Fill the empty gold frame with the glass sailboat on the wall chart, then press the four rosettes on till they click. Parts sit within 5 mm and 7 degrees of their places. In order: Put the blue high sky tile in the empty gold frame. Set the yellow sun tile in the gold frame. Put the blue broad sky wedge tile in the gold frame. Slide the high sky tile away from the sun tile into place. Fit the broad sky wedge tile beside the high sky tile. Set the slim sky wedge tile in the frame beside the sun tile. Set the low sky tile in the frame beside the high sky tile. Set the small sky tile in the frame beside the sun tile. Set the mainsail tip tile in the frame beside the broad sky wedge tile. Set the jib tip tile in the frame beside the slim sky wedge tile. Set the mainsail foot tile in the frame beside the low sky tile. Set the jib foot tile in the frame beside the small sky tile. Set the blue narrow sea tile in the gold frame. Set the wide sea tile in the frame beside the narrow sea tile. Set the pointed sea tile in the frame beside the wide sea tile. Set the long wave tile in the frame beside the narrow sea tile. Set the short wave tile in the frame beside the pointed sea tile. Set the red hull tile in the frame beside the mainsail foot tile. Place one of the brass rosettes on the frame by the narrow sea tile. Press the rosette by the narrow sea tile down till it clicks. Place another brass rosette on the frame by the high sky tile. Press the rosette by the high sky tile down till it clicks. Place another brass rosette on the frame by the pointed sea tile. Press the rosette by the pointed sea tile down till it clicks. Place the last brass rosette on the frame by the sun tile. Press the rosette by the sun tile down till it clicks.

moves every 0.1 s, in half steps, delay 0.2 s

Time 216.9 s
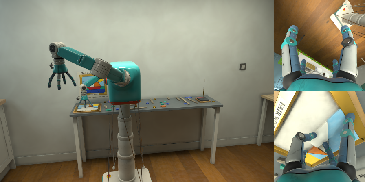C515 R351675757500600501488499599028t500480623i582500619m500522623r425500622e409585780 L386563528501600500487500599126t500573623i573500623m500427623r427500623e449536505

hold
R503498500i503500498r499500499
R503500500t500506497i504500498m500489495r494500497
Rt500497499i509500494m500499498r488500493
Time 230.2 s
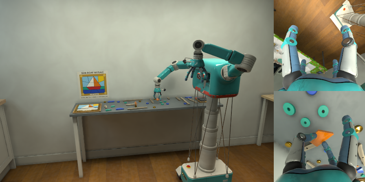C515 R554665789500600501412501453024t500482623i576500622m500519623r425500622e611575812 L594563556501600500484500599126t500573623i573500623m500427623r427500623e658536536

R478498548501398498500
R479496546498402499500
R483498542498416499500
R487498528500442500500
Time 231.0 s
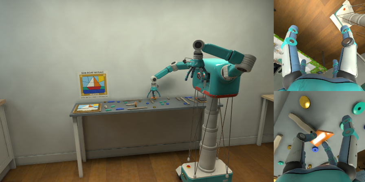C515 R545665806500600502514502401024t500482623i576500622m500519623r425500622e608577810 L594563556501600500484500599126t500573623i573500623m500427623r427500623e658536536

hold
B501500500
B505500500
B511500500
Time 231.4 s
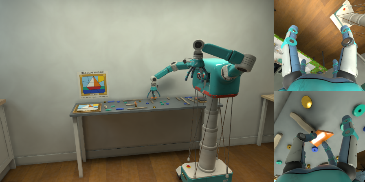C515 R545665806500600501515501401024t500482623i576500622m500519623r425500622e608577810 L594563556501600500484500599126t500573623i573500623m500427623r427500623e657536536

B517500499
B523500499
B529500498
B534500497
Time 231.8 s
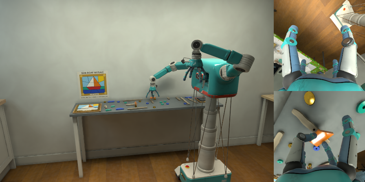C515 R540665805500600501515501401024t500482623i576500622m500519623r425500622e601577809 L589563555501600500484500599126t500573623i573500623m500427623r427500623e650536535

B540500496
B545500495
B550499495
B554499495
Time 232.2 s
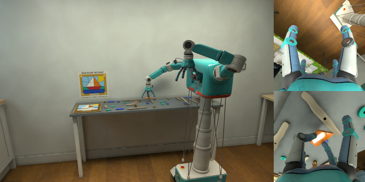C515 R524665803500600501515501401024t500482623i576500622m500519623r425500622e585577806 L573563553501600500484500599126t500573623i573500623m500427623r427500623e634536532

B558499497
B562499498
B566499497
B568499497
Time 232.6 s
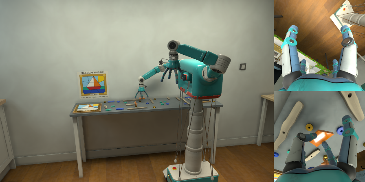C515 R503665800500600501513501401024t500482623i576500622m500519623r425500622e563577803 L548563550501600500485500599126t500573623i573500623m500427623r427500623e607536528

B571499498
B571499499
B573499499
B574499499
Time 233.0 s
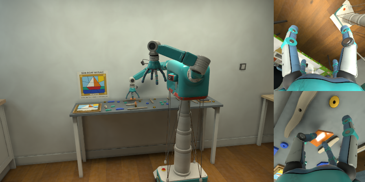C515 R475665798500600501512501401024t500482623i576500622m500519623r425500622e535577800 L516563546501600500486500599126t500573623i573500623m500427623r427500623e575536524

B574499499
B575499499
B574499499
B573499499
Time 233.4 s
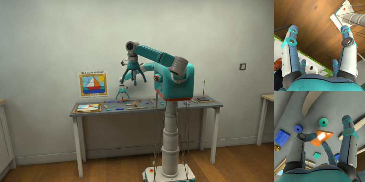C515 R444665795500600501511501401024t500482623i576500622m500519623r425500622e504577796 L483563543501600500488500599126t500573623i573500623m500427623r427500623e542536520

B571499500
B568499500
B566499500
B562499501
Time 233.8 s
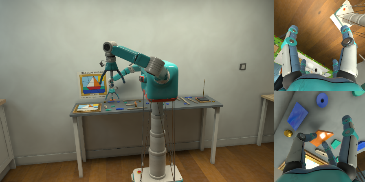C515 R415665792500600501510501400024t500482623i576500622m500519623r425500622e475577793 L451563540501600500489500599126t500573623i573500623m500427623r427500623e510536516

B560499502
B556499503
B552499503
B547499504
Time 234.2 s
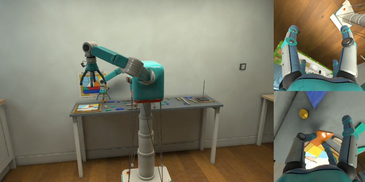C515 R391665791500600501508501400024t500482623i576500622m500519623r425500622e452577791 L423563538501600500490500599126t500573623i573500623m500427623r427500623e483536513

B542499505
B536499507
B531499508
B525499508
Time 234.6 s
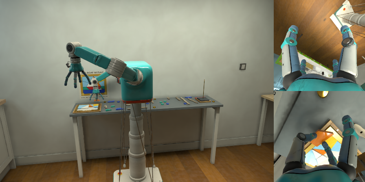C515 R373666790500600501507501400024t500482623i576500622m500519623r425500622e435577789 L402563537501600500491500600126t500573623i573500623m500427623r427500623e463536512

B519499509
B513499509
B507499508
hold
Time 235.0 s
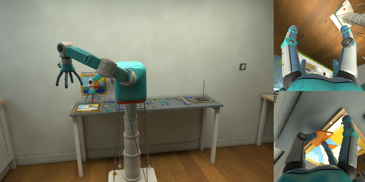C515 R364666789500600501507501400024t500482623i576500622m500519623r425500622e428577789 L393563536501600500491500600126t500573623i573500623m500427623r427500623e455536511

hold
hold
hold
hold
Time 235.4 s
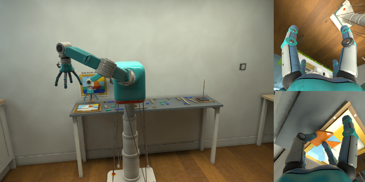C515 R360665788500600501508501400024t500482623i576500622m500519623r425500622e424577788 L393563535501600500490500599126t500573623i573500623m500427623r427500623e455536511

hold
hold
R504496483
R507498463
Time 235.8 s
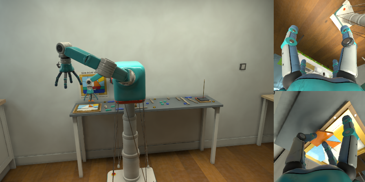C515 R360665788500600501508501400024t500482623i576500622m500519623r425500622e424577788 L393563535501600500490500599126t500573623i573500623m500427623r427500623e455536511

R512498432500498500500
R518498407
R520498394500498500500
R517498397500498500500
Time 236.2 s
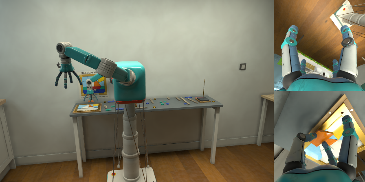C515 R361666780500600501509501400024t500482623i576500622m500519623r425500622e424577788 L393563535501600500490500599126t500573623i573500623m500427623r427500623e455536511

R511498422
R508498451
R506498475498498499500
hold
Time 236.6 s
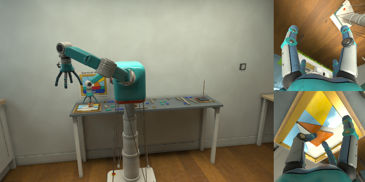C515 R365666760500600502510502401024t500482623i576500622m500519623r425500622e422578787 L393563535501600500490500599126t500573623i573500623m500427623r427500623e455536511

hold
hold
hold
R508508506
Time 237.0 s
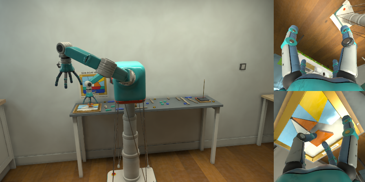C515 R365666756501600501511501401024t500482623i576500622m500519623r425500622e421578786 L393563535501600500490500599126t500573623i573500623m500427623r427500623e455536511

R513520509
R511526508
R505522503
R503512500
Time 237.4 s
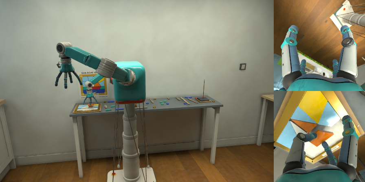C515 R367669758501600501511501401024t500482623i576500622m500519623r425500622e422580786 L393563535501600500490500599126t500573623i573500623m500427623r427500623e455536511

R503504500
hold
hold
hold
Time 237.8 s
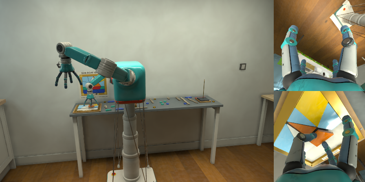C515 R367672758501600501511501401024t500482623i576500622m500519623r425500622e422581786 L393563535501600500490500599126t500573623i573500623m500427623r427500623e455536511

hold
R500500500
R500504500
R503508500
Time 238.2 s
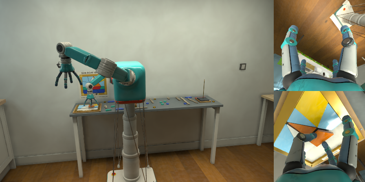C515 R367672758501600501511501401024t500482623i576500622m500519623r425500622e422581786 L393563535501600500490500599126t500573623i573500623m500427623r427500623e455536511

R502508501
R502508501
R499504504
R498500506
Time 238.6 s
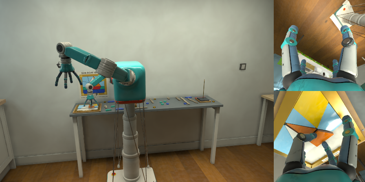C515 R367674758501600501511501401024t500482623i576500622m500519623r425500622e422583785 L393563535501600500490500599126t500573623i573500623m500427623r427500623e455536511

hold
hold
hold
R502498501
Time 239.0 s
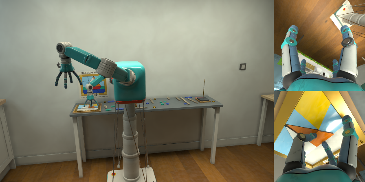C515 R367675759501600501511501401024t500482623i576500622m500519623r425500622e422583785 L393563535501600500490500599126t500573623i573500623m500427623r427500623e455536511

hold
hold
hold
R500498500t500509495i501500499m500486493r498500499
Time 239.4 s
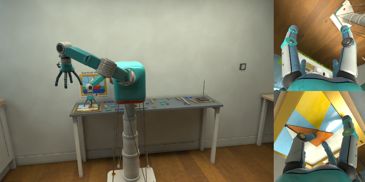C515 R367675759501600501511501401024t500482623i576500622m500519623r425500622e422583785 L393563535501600500490500599126t500573623i573500623m500427623r427500623e455536511

R500500500t500502498i509500495m500494497r490500495e498496499
Rt500494500i512500493m500504500r488500494e494494498
Rt500491500i516500490m500508500r486500491
R503498500t500491501i513500491m500510501r490500493
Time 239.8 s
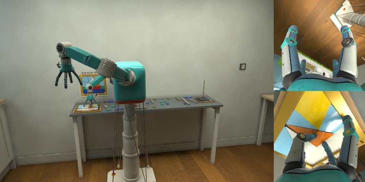C515 R367675759501600501511501401024t500482623i578500621m500519623r422500621e421583785 L393563535501600500490500599126t500573623i573500623m500427623r427500623e455536511

R503494500m500506501
R505478503499504502500t500498500i505500496r495500496
R509460509500516503500
R522454521502540501500r497500497
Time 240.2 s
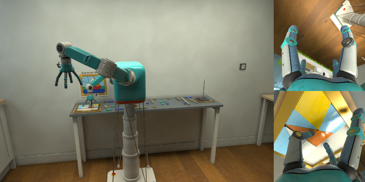C515 R367675759501600501511501401040t500473623i594500611m500527623r409500613e421582785 L393563535501600500490500599126t500573623i573500623m500427623r427500623e455536511

R538460532500564500500r497500497
R550474543500586500500
R557488548500596500500r498500498
R558496549499600502500
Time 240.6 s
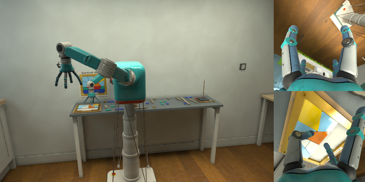C515 R371667763500600501483501401041t500472623i596500608m500527624r407500611e426575790 L393563535501600500490500599126t500573623i573500623m500427623r427500623e455536511

R557496551500602503500
R557496551502602501500r498500498
R557498551500602500500
R559498552500604500500r498500498
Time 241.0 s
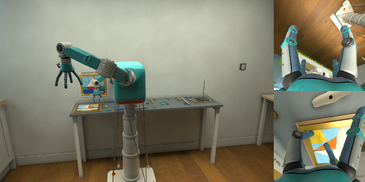C515 R385666775500600501416501446041t500472623i596500608m500527624r408500612e439567796 L393563535501600500490500599126t500573623i573500623m500427623r427500623e455536511

R559496552502604501500r498500498
R557496551500600503500r498500498
R560496550499602502500
R558496549500602500500
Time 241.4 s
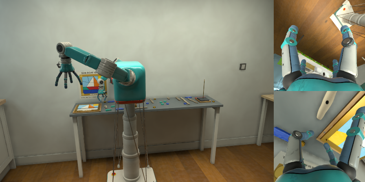C515 R397665786500600502402500519041t500472623i596500608m500527624r409500613e447559798 L393563535501600500490500599126t500573623i573500623m500427623r427500623e455536511

R557496551502600501500r496500497
R556498550502598501500
R552498544500590500500
R539498535500568500500r497500497
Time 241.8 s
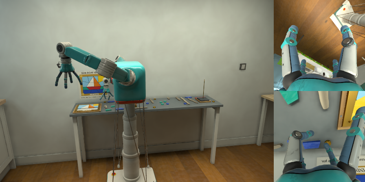C515 R408665795500600501434499575041t500472623i596500608m500527624r410500614e451554798 L393563535501600500490500599126t500573623i573500623m500427623r427500623e455536511

R525496523502544501500r497500497
R512498511502522501500r497500497
hold
hold
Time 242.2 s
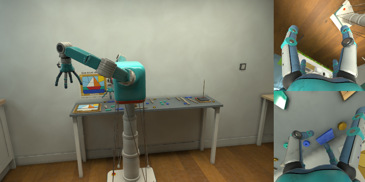C515 R416665803500600501483499598041t500472623i596500608m500527624r407500611e454550797 L393563535501600500490500599126t500573623i573500623m500427623r427500623e455536511

hold
hold
hold
Rt500496500m500504499
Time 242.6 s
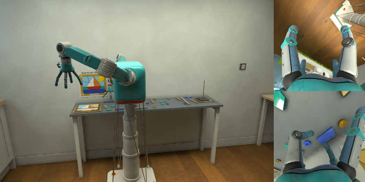C515 R416665803500600502483498599041t500472623i596500608m500527624r407500611e454550797 L393563535501600500490500599126t500573623i573500623m500427623r427500623e455536511

R502498501t500488500m500513499
R500498503t500480500m500521500
R500496503500502500500t500475500m500526500
R500496503t500479500m500522500
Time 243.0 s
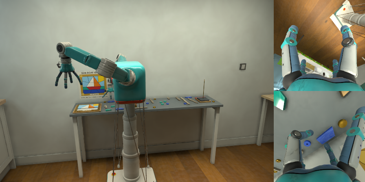C515 R416665803500600502483498599049t500468623i596500608m500531623r407500611e454550797 L393563535501600500490500599126t500573623i573500623m500427623r427500623e455536511

R500498503
R500498503
R500498503
hold
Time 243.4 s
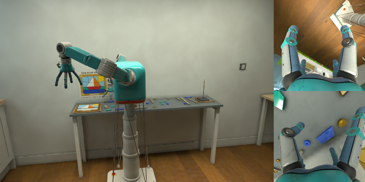C515 R416665804500600502484498599101t500442623i596500608m500557623r407500611e454550797 L393563535501600500490500599126t500573623i573500623m500427623r427500623e455536511

R500498503
R500498503500502500500
hold
R502498501
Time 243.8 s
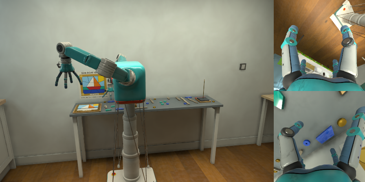C515 R416665805500600502484498599105t500441623i596500608m500559623r406500611e454550797 L393563535501600500490500599126t500573623i573500623m500427623r427500623e455536511

R500498503
hold
R500498503
R500498503
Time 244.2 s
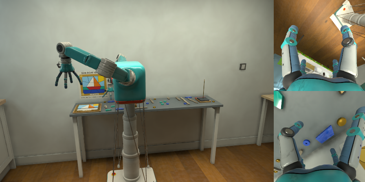C515 R416665805500600502485498599105t500441623i596500608m500559623r406500611e454550797 L393563535501600500490500599126t500573623i573500623m500427623r427500623e455536511

R502498504
R500498503500502500500
R500500503
R500512503
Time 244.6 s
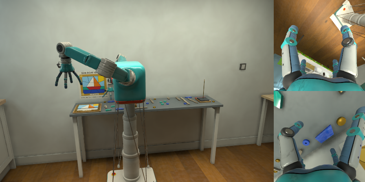C515 R416665806500600502485498599105t500441623i596500608m500559623r406500611e454550797 L393563535501600500490500599126t500573623i573500623m500427623r427500623e455536511

R500528503
R502546501
R502556501e485548504
R502546501
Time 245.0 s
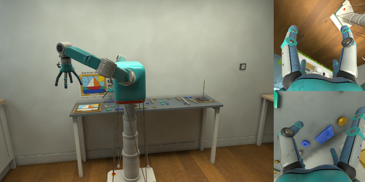C515 R416668806500600501486499599105t500441623i596500608m500559623r406500611e453553798 L393563535501600500490500599126t500573623i573500623m500427623r427500623e455536511

R499528502
R502514501
hold
hold
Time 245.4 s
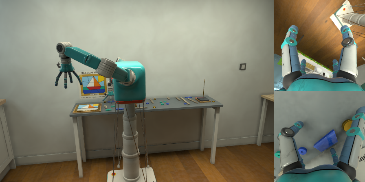C515 R416679806500600501486499599105t500441623i596500608m500559623r406500611e451562798 L393563535501600500490500599126t500573623i573500623m500427623r427500623e455536511

hold
hold
hold
hold
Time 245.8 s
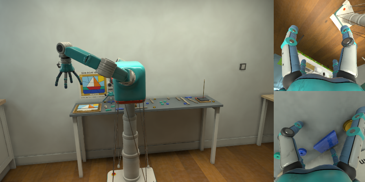C515 R416679806500600502486498599105t500441623i596500608m500559623r406500611e451562798 L393563535501600500490500599126t500573623i573500623m500427623r427500623e455536511

hold
R498498499
hold
hold
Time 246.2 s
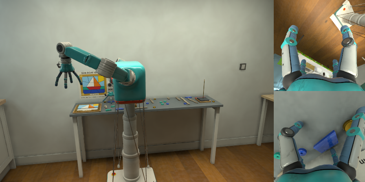C515 R416679806500600502486498599105t500441623i596500608m500559623r406500611e451562798 L393563535501600500490500599126t500573623i573500623m500427623r427500623e455536511

hold
Rt500510500m500492500
Rt500514500m500488500
Rm500488500
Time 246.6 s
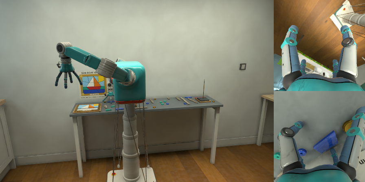C515 R416679806500600502486498599104t500441623i596500608m500559623r406500611e450562798 L393563535501600500490500599126t500573623i573500623m500427623r427500623e455536511

Rm500501500
hold
Rt500503500m500505500
Rt500505500
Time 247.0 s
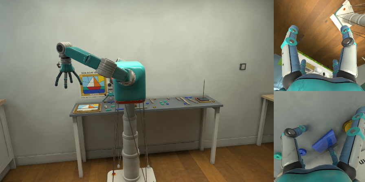C515 R416679806500600502486498599081t500454623i596500608m500549623r406500611e450562798 L393563535501600500490500599126t500573623i573500623m500427623r427500623e455536511

Rt500510500
Rt500512500
Rt500511500
Rt500502499m500492500r498500498
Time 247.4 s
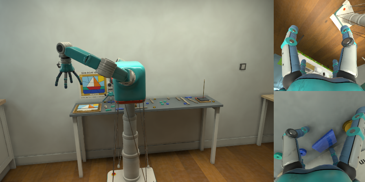C515 R416679806500600502486498599079t500461623i596500608m500554623r406500611e450562798 L393563535501600500490500599126t500573623i573500623m500427623r427500623e455536511

Rt500503500m500497500
Rt500502500m500490500
Rm500488500r497500497
Rr497500497
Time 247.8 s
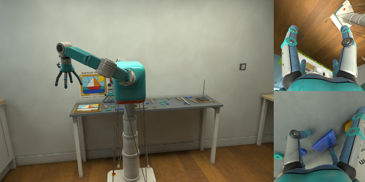C515 R416679806500600502486498599068t500468623i596500608m500549623r407500611e450562798 L393563535501600500490500599126t500573623i573500623m500427623r427500623e455536511

Rt500505499m500495499
Rt500509497i497500502m500490498r499500500
Rt500512496i494500505m500485496r502500502
Rm500485497r505500504
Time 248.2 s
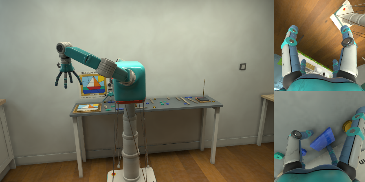C515 R416679806500600502486498599053t500473623i596500609m500539623r407500612e450562798 L393563535501600500490500599126t500573623i573500623m500427623r427500623e455536511

Ri495500504m500488497r505500504
Rt500489504i504500496m500501503r496500496
Rt500488504r496500497
Rt500489503i506500495m500506504
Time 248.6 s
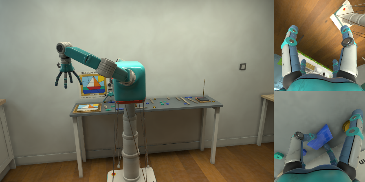C515 R416679806500600502486498599029t500483619i590500614m500525620r411500615e451562798 L393563535501600500490500599126t500573623i573500623m500427623r427500623e455536511

Rt500496501m500503502r497500497
R502496501m500501500r497500497
R502494501m500499499r496500497
hold
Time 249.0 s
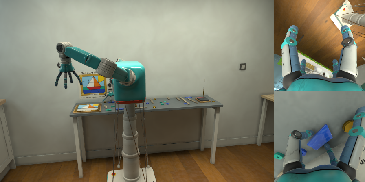C515 R416679806500600502486498599047t500470623i597500608m500530624r407500612e451562798 L393563535501600500490500599126t500573623i573500623m500427623r427500623e455536511

R500496500
hold
hold
hold
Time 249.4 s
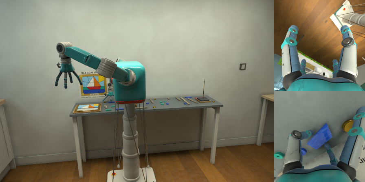C515 R416678806500600502486498599045t500470623i597500608m500529623r404500609e451562799 L393563535501600500490500599126t500573623i573500623m500427623r427500623e455536511

hold
R502498501500498500500
R502498504500494500500
R502498504500492500500
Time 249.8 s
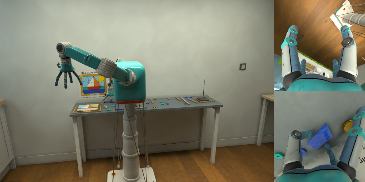C515 R416678806500600502486498599045t500470623i597500608m500529623r404500608e451562799 L393563535501600500490500599126t500573623i573500623m500427623r427500623e455536511

R502498504500494500500
R502498504500496500500
hold
hold
